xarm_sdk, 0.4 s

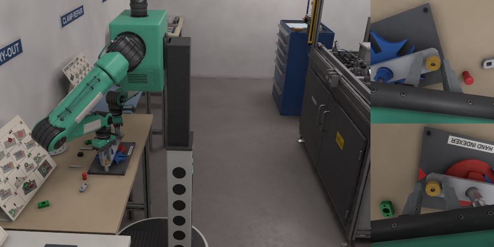R 213 -120 68, -1 0 -100, -36 93 0, 34. L 215 138 69, 0 0 -100, 46 89 0, 32. Base. Camera -230 1693 1009, 4 -90 -43, -100 -5 1
right.set_servo_cartesian([213.2, -120.2, 67.5, 179.8, -0.5, -158.7])
right.set_gripper_position(262)
left.set_servo_cartesian([215.3, 137.9, 69.4, 179.9, -0.3, 152.5])
left.set_gripper_position(248)
base.move(0.0, 0.0, 0.0)

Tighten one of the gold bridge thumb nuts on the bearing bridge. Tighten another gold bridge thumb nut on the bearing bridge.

right.set_servo_cartesian([212.0, -123.1, 67.2, 179.7, -0.6, -162.5])
right.set_gripper_position(268)
left.set_servo_cartesian([215.5, 134.4, 70.8, 180.2, -0.2, 148.5])
left.set_gripper_position(268)
base.move(-0.2, -0.4, 0.0)
